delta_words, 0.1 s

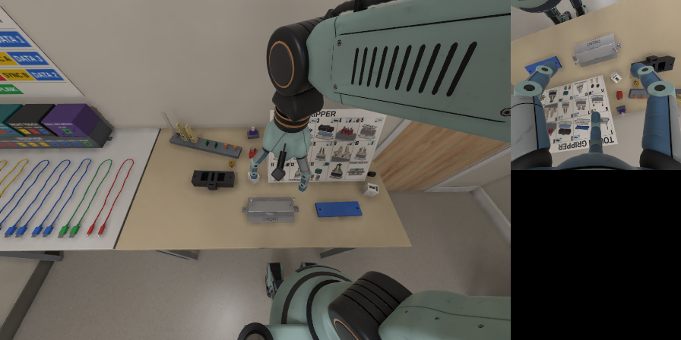R 61 359 231, 0 100 -1, -71 0 71, 117, tips 0 -70 149, 56 33 150, -56 33 150. Base. Head 0 58. Camera 666, 0 85 53, 100 0 0

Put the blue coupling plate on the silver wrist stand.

R right 30 down 29 away 3 cw 19 close 23t500515500i482490500m518490500 B500500500
